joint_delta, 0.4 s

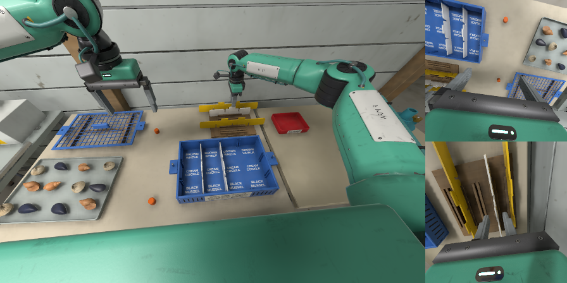R joints 93 23 -102 62 -83 81 -51, 748 -172 101, 0 0 -100, 100 0 0, 31. L joints 116 47 -92 118 -66 97 -109, 464 189 315, 0 0 -100, 0 100 0, 110. Torso joints 586. Base. Camera 128 -6 572, 61 -6 -79, -9 -100 0

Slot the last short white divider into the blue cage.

R487498500490501494490500 L500500500499500500500500 B500500500
